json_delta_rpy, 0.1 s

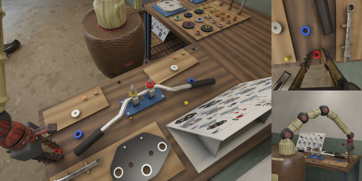R 553 -455 874, -1 0 -100, 100 -2 -1, 32. Camera 807 -197 1422, -54 20 -82, 43 90 -7

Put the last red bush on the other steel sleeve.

{"arm": {"position": {"x": -0.3, "y": 2.0, "z": 13.7}, "rotation": {"roll": 0.1, "pitch": 0.1, "yaw": 0.0}, "grip": 0.00}}
